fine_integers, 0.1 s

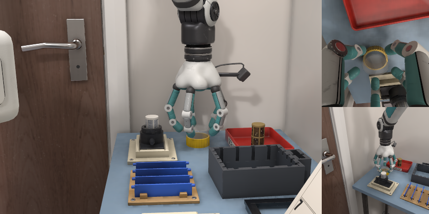R 711 42 43, 0 0 -100, -91 41 0, 65, tips 0 -40 146, 39 -12 146, 24 33 146, -24 32 147, -38 -12 146. Camera -43 -414 307, 78 58 -24, 59 -81 -1
71126,4154,4323,17044,-26361,4,6474,0,-4015,14621,3871,-1248,14646,2398,3296,14614,-2384,3236,14671,-3820,-1231,14625

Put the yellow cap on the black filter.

71192,4163,2720,17053,-26378,20,5692,0,-3661,14622,3407,-1096,14647,2197,3025,14615,-2125,2906,14673,-3451,-1132,14626
